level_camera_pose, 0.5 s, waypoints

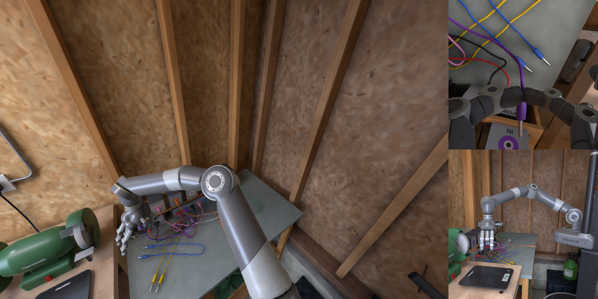R -389 699 429, -2 100 -2, -66 -3 -75, 0, tips 0 -13 158, 30 95 176, 0 8 161, -30 95 176. Base. Camera 846, 0 49 87, 100 0 0
R403675357498600498434497425000t500500500i500500500m500500500r500500500 B500500500

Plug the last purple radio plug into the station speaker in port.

R399676359500600497417498444000t500513492i500501500m500479486r500501500
